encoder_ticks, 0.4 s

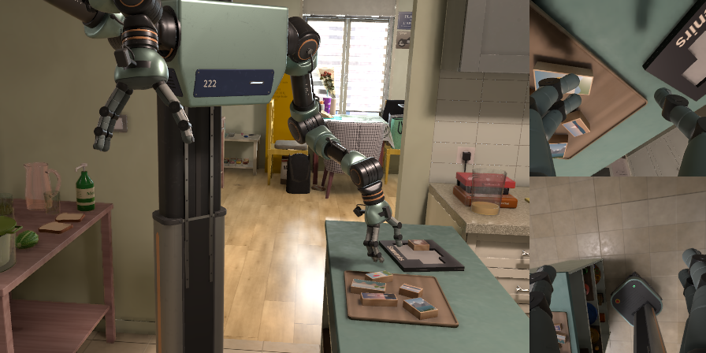R joints -1 114 135 -93 65 4, 417 -374 473, 31 -12 -94, -67 -73 -13, 126, tips 0 -75 146, 12 74 147, -12 74 147. L joints -30 28 111 6 -69 -74, 307 406 80, 22 25 -94, -6 97 25, 77, tips 0 47 145, 12 -47 146, -12 -47 147. Torso joints 921. Base. Camera 1240 -736 619, -78 58 -23, 59 80 3
2038,3345,3588,995,2789,2091,126,0,-75,146,12,74,147,-12,74,147,1706,2362,3308,2120,1259,1209,77,0,47,145,12,-47,146,-12,-47,147,921,0,0,2048

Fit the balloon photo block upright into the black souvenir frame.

2038,3344,3588,994,2790,2091,126,0,-75,146,12,74,147,-12,74,147,1823,2321,3230,2260,1133,995,78,0,48,145,12,-47,147,-12,-47,147,921,0,0,2048
